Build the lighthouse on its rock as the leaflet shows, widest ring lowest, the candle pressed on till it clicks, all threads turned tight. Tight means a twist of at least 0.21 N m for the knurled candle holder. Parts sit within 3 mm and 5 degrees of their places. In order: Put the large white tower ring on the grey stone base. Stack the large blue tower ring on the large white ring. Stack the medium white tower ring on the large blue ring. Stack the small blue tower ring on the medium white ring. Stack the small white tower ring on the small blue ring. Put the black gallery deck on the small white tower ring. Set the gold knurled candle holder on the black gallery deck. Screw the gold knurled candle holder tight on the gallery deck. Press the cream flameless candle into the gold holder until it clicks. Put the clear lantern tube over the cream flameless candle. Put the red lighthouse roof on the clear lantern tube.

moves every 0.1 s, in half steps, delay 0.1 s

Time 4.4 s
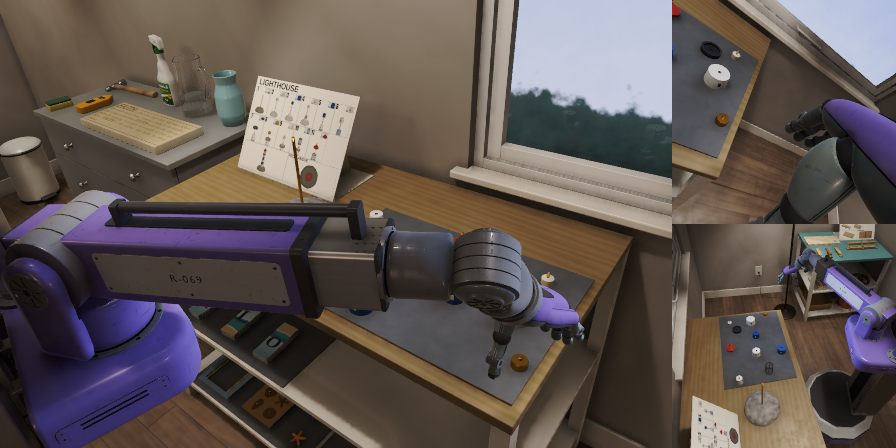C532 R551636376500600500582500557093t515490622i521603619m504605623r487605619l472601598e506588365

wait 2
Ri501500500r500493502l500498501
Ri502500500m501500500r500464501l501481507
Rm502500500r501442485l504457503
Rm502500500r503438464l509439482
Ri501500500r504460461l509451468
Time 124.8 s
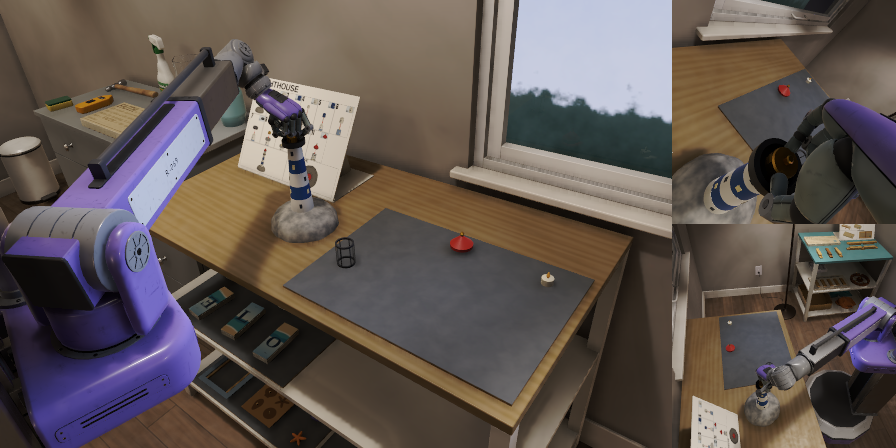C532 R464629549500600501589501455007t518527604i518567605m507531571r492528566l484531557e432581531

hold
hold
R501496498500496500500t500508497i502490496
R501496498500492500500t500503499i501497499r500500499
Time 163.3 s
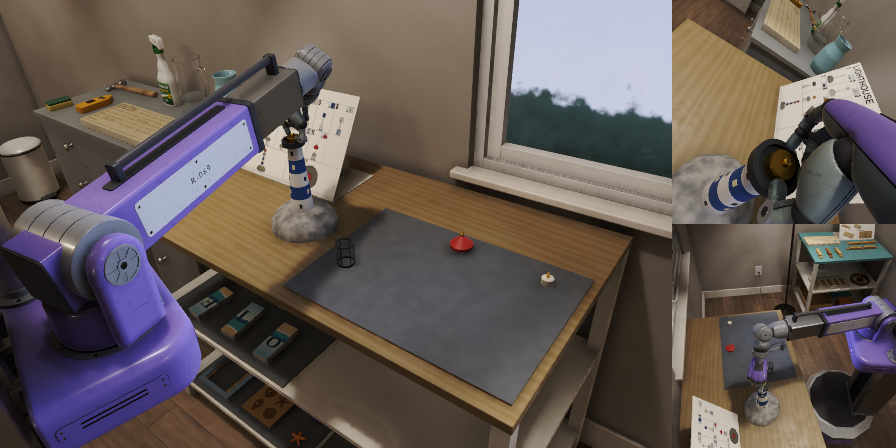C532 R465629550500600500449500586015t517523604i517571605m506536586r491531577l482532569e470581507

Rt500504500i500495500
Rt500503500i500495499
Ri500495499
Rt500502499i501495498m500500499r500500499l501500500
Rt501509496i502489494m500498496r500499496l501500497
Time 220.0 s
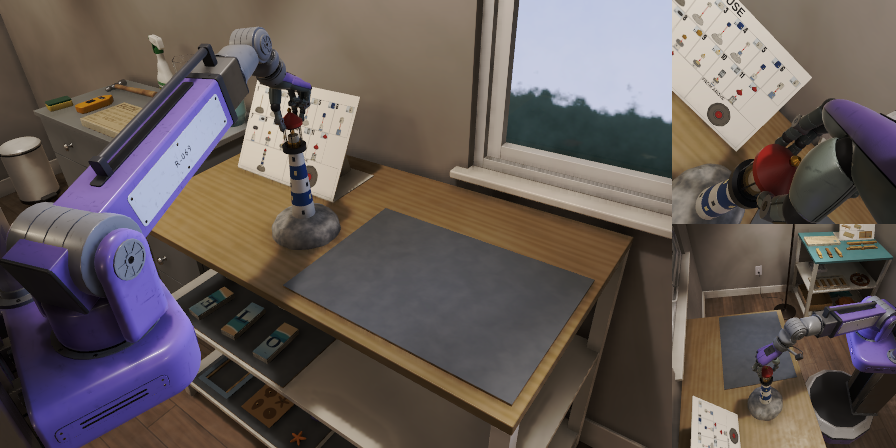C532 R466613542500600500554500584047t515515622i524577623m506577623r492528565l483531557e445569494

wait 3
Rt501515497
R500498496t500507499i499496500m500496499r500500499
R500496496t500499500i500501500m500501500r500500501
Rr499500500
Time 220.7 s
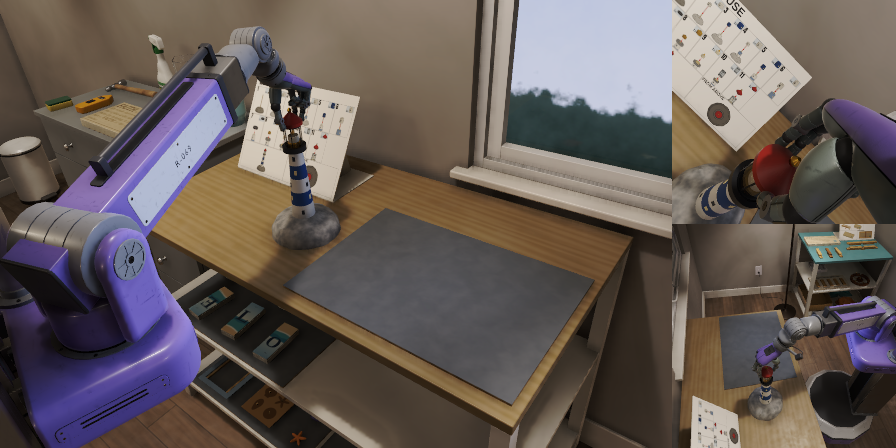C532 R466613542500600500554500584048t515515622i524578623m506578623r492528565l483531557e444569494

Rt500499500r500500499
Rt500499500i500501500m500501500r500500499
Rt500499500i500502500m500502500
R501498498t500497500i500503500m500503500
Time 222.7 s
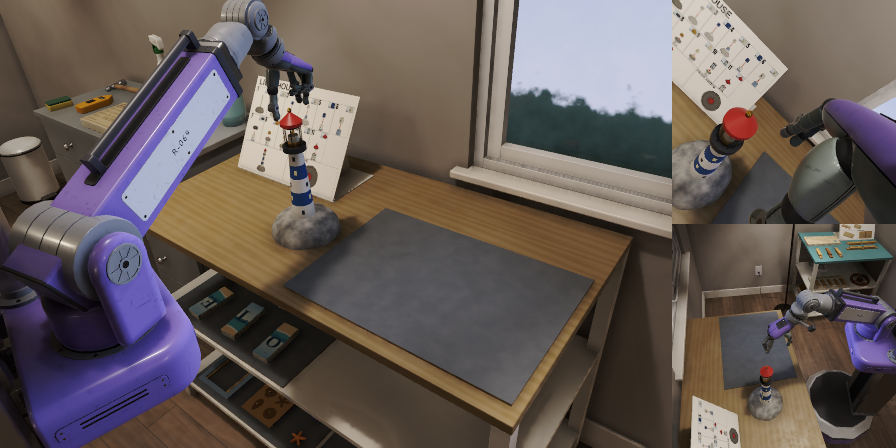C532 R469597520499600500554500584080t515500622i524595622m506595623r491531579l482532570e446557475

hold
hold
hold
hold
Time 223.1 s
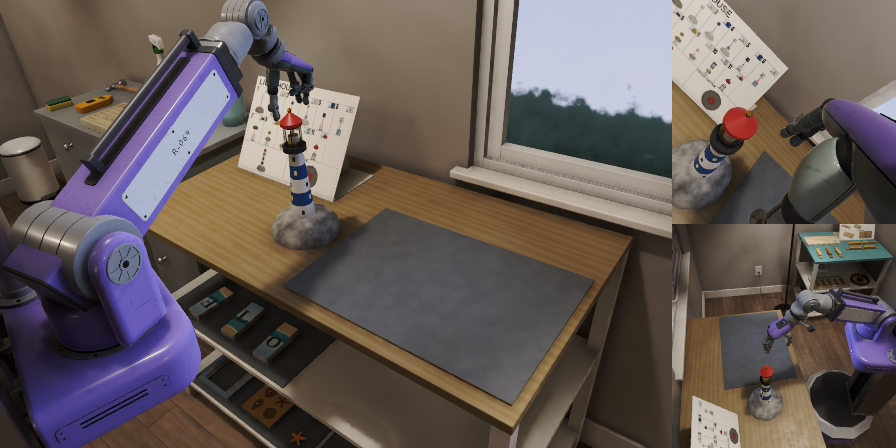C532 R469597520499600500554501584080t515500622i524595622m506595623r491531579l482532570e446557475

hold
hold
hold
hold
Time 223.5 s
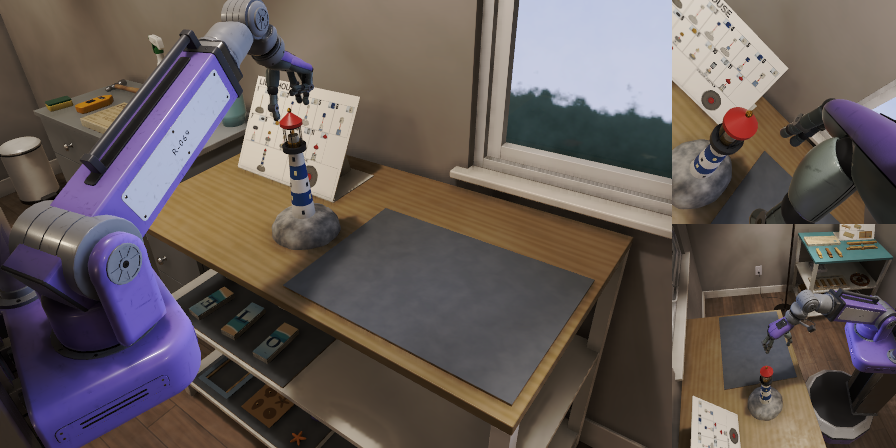C532 R469597520499600500554501584080t515500622i524595622m506595623r491531579l482532570e446557475

done
